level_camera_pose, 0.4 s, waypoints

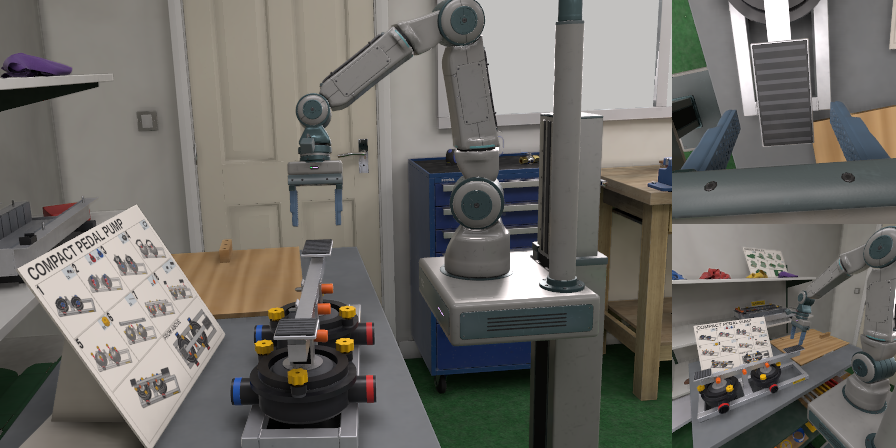R -53 312 1414, -1 97 -25, -100 0 4, 78. Base. Camera 1399, -1 22 98, 100 4 0
R487578604499597475400500504078 B500500500

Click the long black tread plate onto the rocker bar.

R484567602499600496400500505079
